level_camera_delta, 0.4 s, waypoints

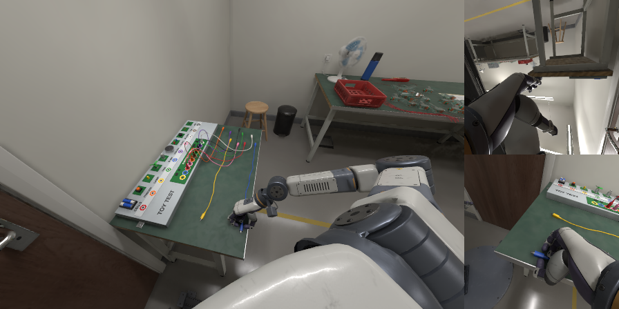R 35 629 231, -9 91 -41, -98 0 22, 10, tips 17 29 106, 18 65 108, 6 43 74, -10 40 66, -22 39 59. L -262 699 -182, -17 -70 69, -62 -47 -63, 96, tips 15 12 123, 21 -106 124, 4 -106 125, -13 -107 122, -28 -104 102. Base. Head -30 44. Camera 1375, 0 70 71, 100 0 0

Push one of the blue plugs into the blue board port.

R501502499501501500492t500505500i501492500m500500499r500500500l501500499 L500500500500500501500 B500500500 E501500
